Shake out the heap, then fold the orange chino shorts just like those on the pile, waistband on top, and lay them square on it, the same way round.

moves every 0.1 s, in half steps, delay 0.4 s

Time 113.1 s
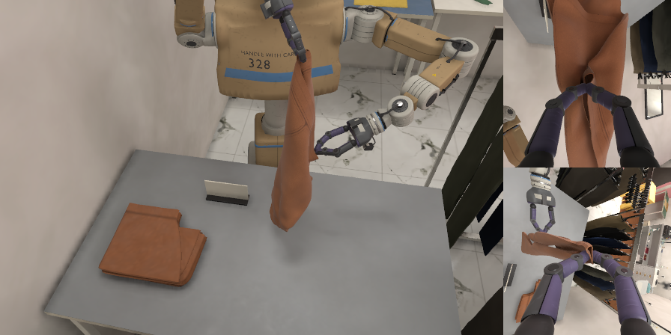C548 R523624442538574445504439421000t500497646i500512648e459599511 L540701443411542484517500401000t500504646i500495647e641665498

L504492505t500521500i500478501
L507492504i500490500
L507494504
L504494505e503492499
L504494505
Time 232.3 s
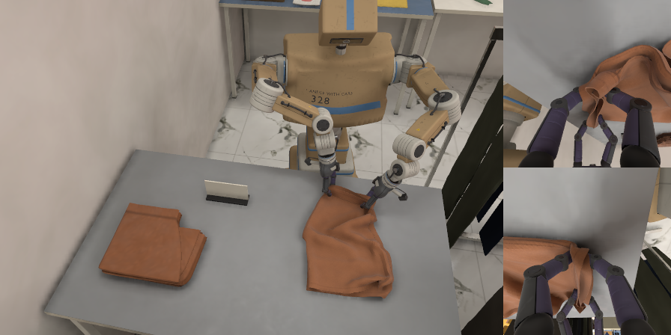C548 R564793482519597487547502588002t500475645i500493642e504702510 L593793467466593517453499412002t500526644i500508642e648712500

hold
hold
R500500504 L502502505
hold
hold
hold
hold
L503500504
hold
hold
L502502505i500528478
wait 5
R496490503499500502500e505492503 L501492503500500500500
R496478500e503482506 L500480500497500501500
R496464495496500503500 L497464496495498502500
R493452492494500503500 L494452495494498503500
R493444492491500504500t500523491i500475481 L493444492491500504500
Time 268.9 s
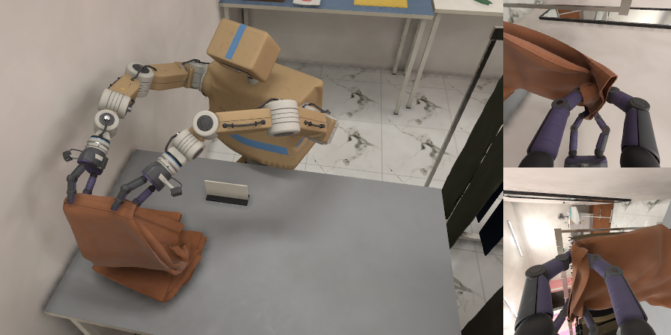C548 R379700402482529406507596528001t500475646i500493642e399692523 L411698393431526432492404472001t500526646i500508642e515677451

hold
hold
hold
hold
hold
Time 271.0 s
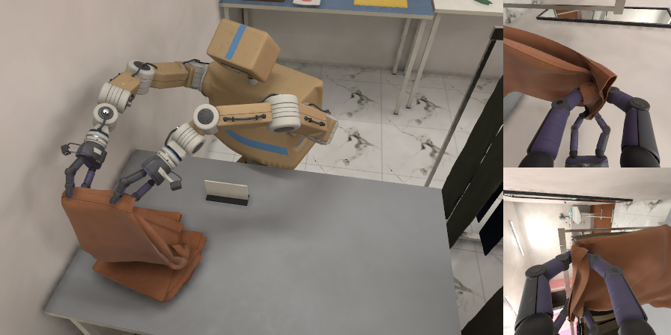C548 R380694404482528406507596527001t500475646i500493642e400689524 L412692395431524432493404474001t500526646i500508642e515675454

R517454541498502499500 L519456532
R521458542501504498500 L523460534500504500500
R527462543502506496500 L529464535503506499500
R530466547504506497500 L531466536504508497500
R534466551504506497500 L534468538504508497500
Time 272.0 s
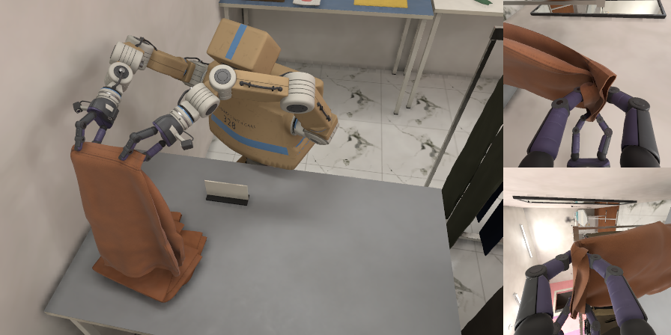C548 R390672422477525406510597524001t500475646i500493642e399675538 L421671411427524435490403476001t500526646i500508642e525664462

R536492548504504497500 L533492533e524502488
R526494536e510484519 L526494525503504499500e517502489
R515496523503502499500e508490511 L515496515
Re504496502
hold
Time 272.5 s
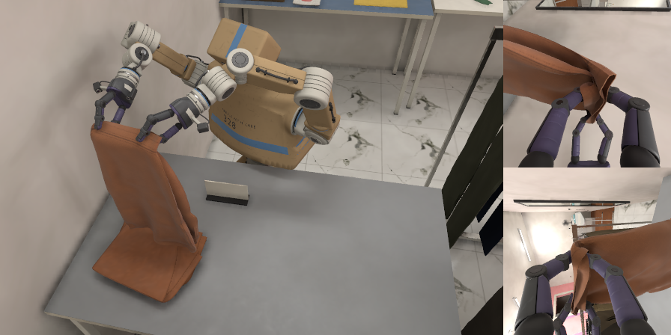C548 R400668435474529408513596526001t500475646i500493642e401669546 L430667421424527440487404473001t500526646i500508642e535661461

hold
hold
hold
hold
hold
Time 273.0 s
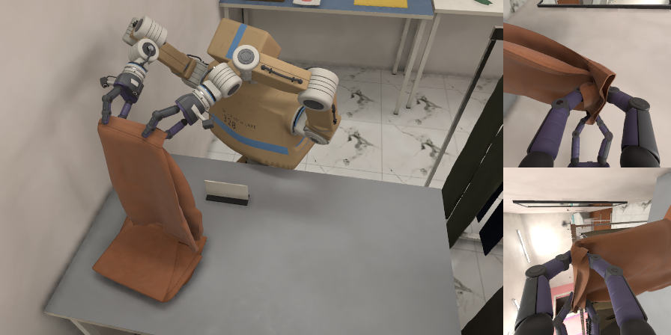C548 R403668439474530408514595527001t500475646i500493642e402666549 L432667423424528442486405473001t500526646i500508642e538661460

hold
hold
hold
hold
hold
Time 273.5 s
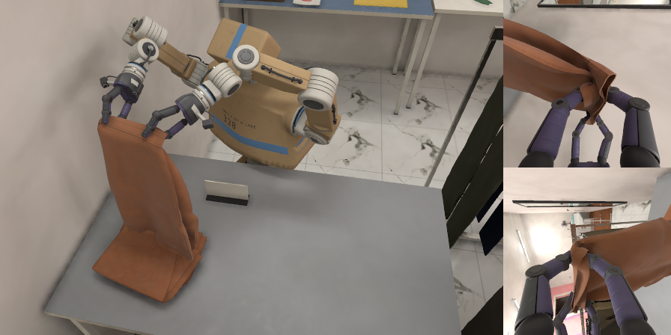C548 R403668439474530408514595527001t500475646i500493642e402666549 L432667424424528442486405473001t500526646i500508642e538661460

hold
hold
hold
hold
hold
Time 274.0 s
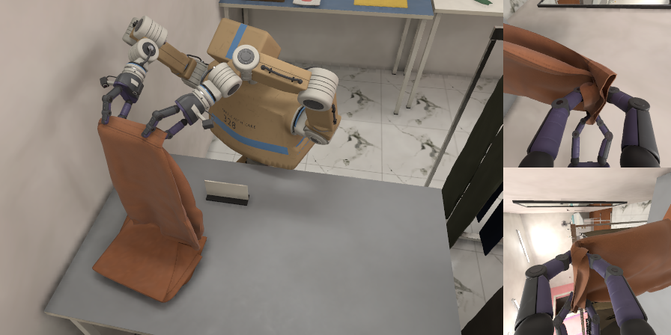C548 R403668439474530408514595527001t500475646i500493642e402666549 L432667424424528442486405473001t500526646i500508642e538661460

hold
hold
hold
hold
B500500502
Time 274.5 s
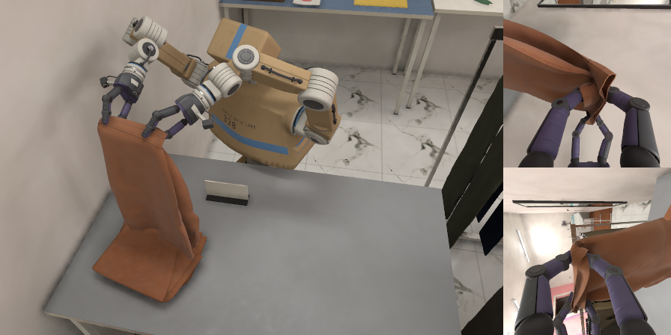C548 R403668439474530408514595527001t500475646i500493642e402666549 L432667424424528442486405473001t500526646i500508642e538661460

B500500510
B500500523
B499501539
B499501552
B499501563
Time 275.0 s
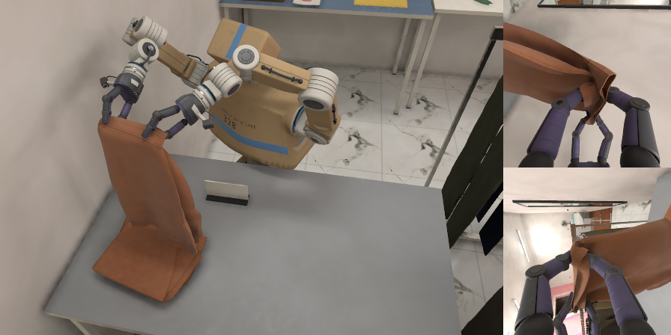C548 R403668438474530408514595527001t500475646i500493642e402666549 L433667423424528441486405472001t500526646i500508642e538661460

B499500571
B498501575
B498501579
B499501576
B499500571
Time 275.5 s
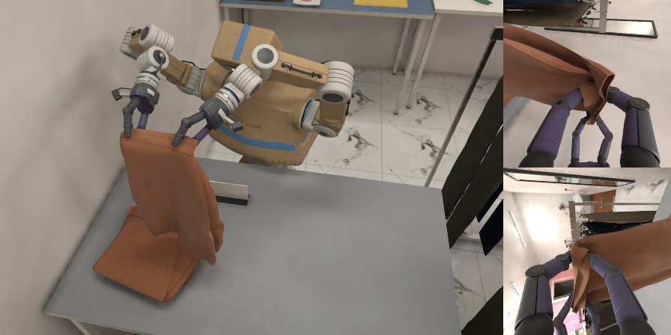C548 R423668424490530405509595529001t500475646i500493642e403666534 L454667414435528429491405471001t500526646i500508642e550661467

B499501562
B499501552
B499501538
B499500523
hold
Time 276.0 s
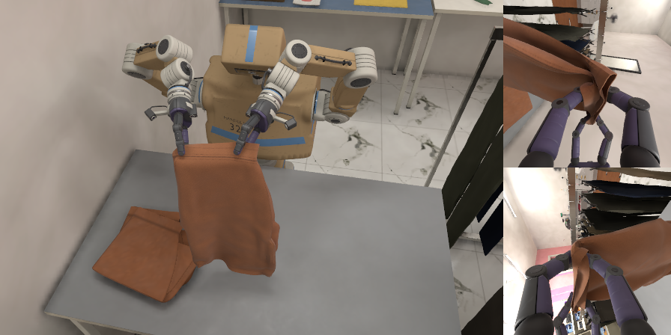C548 R456668409515530406501595531001t500475646i500493642e408666510 L489667407455528415499405469001t500526646i500508642e568661483

hold
hold
hold
hold
R501496503
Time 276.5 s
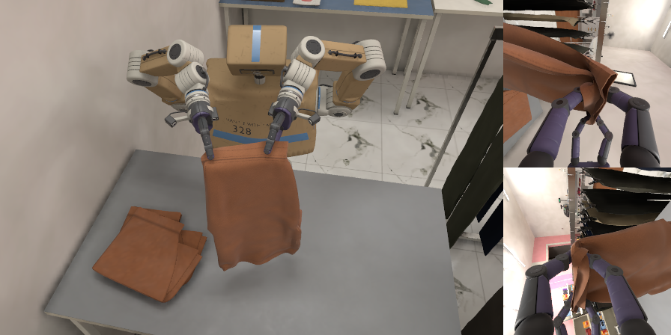C548 R470667406524530408498595531001t500475646i500493642e413666500 L503667408464528411502405469001t500526646i500508642e575661493

hold
hold
hold
hold
hold
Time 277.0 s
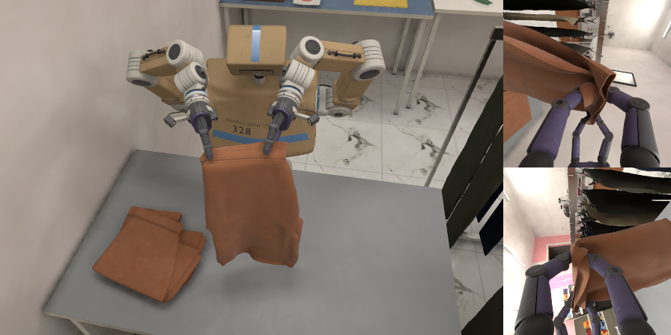C548 R470667405524530408498595531001t500475646i500493642e413666500 L502667407464528411502405469001t500526646i500508642e575661492

R500498504
hold
hold
hold
hold
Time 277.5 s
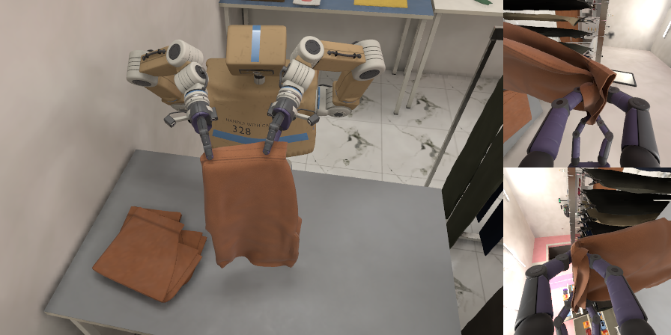C548 R470667405524530408498595531001t500475646i500493642e413666500 L502667407464528411502405469001t500526646i500508642e575661492

hold
hold
hold
L500496504
hold
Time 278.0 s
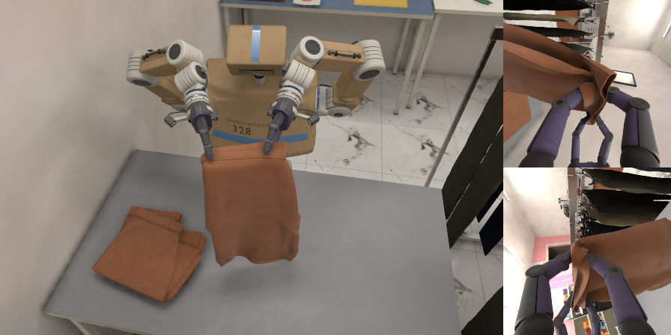C548 R470668406524530408498595531001t500475646i500493642e413666500 L502667407464528411502405469001t500526646i500508642e575661492

hold
Rt500524490i500475481
Rt500517494i500482489
Rt500512496i500489494
hold
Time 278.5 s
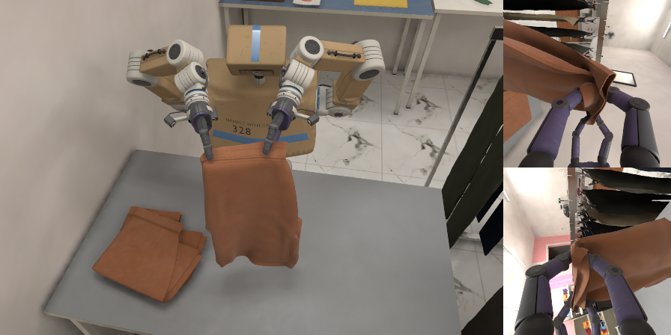C548 R470668406524530408498595531001t500475646i500493642e413666500 L502667407464528411502405469001t500526646i500508642e575661492

hold
hold
hold
hold
hold
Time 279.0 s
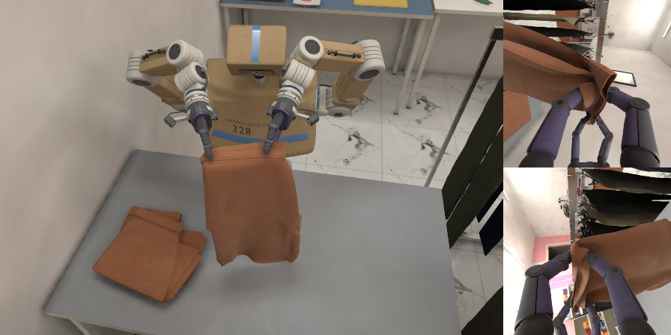C548 R470668406524530408498595531002t500474646i500493643e413666500 L502667407464528411502405469001t500526646i500508642e575661492

hold
hold
hold
hold
hold
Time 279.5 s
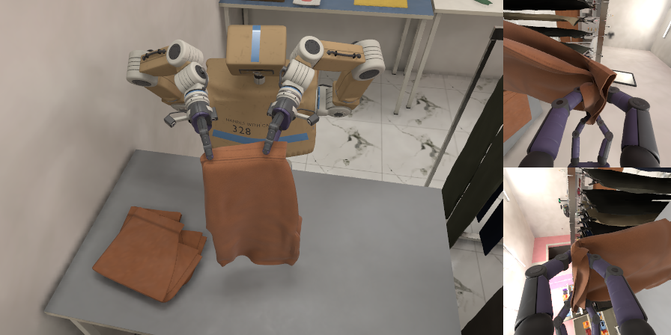C548 R470668406524530408498595531002t500474646i500493643e413666500 L502667407464528411502405469001t500526646i500508642e575661492

hold
hold
hold
hold
hold
hold
